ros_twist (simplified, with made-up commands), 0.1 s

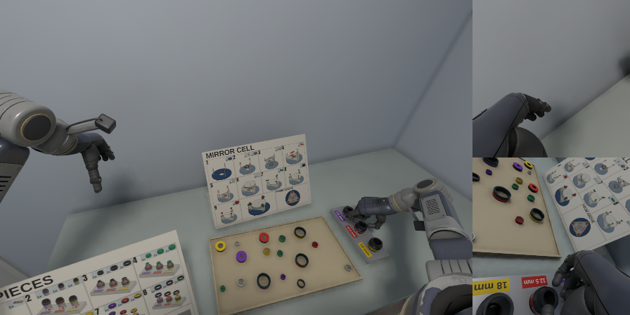R 426 -565 55, 0 0 -100, 61 79 0, 15, tips 17 26 107, 17 68 107, 6 43 74, -10 42 63, -22 40 58. L 568 209 365, 0 0 -100, -100 0 0, 96, tips 15 12 123, 21 -106 124, 4 -106 125, -13 -107 122, -28 -104 102. Base. Camera 117 -22 716, 75 -19 -63, -24 -97 0

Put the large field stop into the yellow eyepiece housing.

right_twist: {linear: {x: -0.006, y: 0.005, z: 0.018}, angular: {x: 0.00, y: 0.00, z: 0.00}}
right_gripper: {position: 0.017}
right_thumb: {thumb_x: 0.004, thumb_y: -0.031, thumb_z: -0.010}
right_index: {index_x: -0.001, index_y: 0.029, index_z: 0.001}
right_middle: {middle_x: 0.000, middle_y: 0.000, middle_z: 0.000}
right_ring: {ring_x: 0.000, ring_y: -0.010, ring_z: 0.002}
right_little: {little_x: 0.000, little_y: 0.000, little_z: 0.000}
left_twist: {linear: {x: 0.000, y: 0.000, z: 0.000}, angular: {x: 0.00, y: 0.00, z: 0.00}}
left_gripper: {position: 0.096}
left_thumb: {thumb_x: 0.000, thumb_y: 0.000, thumb_z: 0.000}
left_index: {index_x: 0.000, index_y: 0.000, index_z: 0.000}
left_middle: {middle_x: 0.000, middle_y: 0.000, middle_z: 0.000}
left_ring: {ring_x: 0.000, ring_y: 0.000, ring_z: 0.000}
left_little: {little_x: 0.000, little_y: 0.000, little_z: 0.000}
cmd_vel: {linear: {x: 0.000, y: 0.000}, angular: {z: 0.00}}
